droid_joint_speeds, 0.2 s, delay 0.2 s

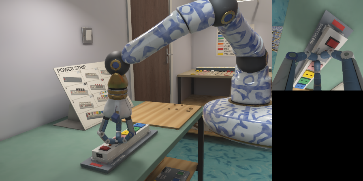R joints -81 58 -48 83 43 56 25, 413 421 47, 7 -2 -100, 100 -2 7, 14, tips 0 -9 131, 16 8 132, -16 8 132. Torso joints 499. Base. Camera 10 1021 348, 47 -86 -19, -88 -47 -4

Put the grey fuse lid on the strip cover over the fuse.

[0.00, 0.00, 0.00, 0.00, 0.00, 0.00, 0.00, 0.87, 0.000, -0.013, 0.000, 0.007, 0.007, 0.000, -0.012, 0.005, 0.000, 0.000, 0.000, 0.000, 0.00]
